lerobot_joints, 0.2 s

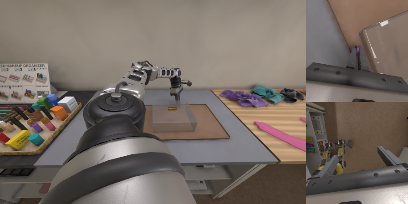R joints 18 136 1 97 138 -103 6, 281 -412 1223, 0 0 -100, 0 -100 0, 110. L joints 82 73 -100 50 115 -72 -81, 433 591 848, 15 -21 -97, -79 -61 0, 7. Torso joints 387. Base. Head 71 36. Camera 69 83 1277, 26 77 -58, 95 -32 0
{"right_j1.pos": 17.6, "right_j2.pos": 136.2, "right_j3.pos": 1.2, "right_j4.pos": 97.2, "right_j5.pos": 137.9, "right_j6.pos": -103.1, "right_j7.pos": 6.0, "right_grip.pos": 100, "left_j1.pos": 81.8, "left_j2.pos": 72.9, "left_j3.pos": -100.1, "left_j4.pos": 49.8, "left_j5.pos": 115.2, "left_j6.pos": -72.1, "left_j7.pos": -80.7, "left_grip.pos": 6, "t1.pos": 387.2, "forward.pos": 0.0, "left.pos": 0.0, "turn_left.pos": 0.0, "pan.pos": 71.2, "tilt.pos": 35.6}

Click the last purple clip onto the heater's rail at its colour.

{"right_j1.pos": 17.7, "right_j2.pos": 136.2, "right_j3.pos": 1.2, "right_j4.pos": 97.2, "right_j5.pos": 137.9, "right_j6.pos": -103.1, "right_j7.pos": 6.0, "right_grip.pos": 100, "left_j1.pos": 87.0, "left_j2.pos": 75.5, "left_j3.pos": -98.3, "left_j4.pos": 53.4, "left_j5.pos": 110.8, "left_j6.pos": -76.7, "left_j7.pos": -75.5, "left_grip.pos": 0, "t1.pos": 387.3, "forward.pos": 0.1, "left.pos": 0.0, "turn_left.pos": 0.0, "pan.pos": 71.2, "tilt.pos": 35.6}
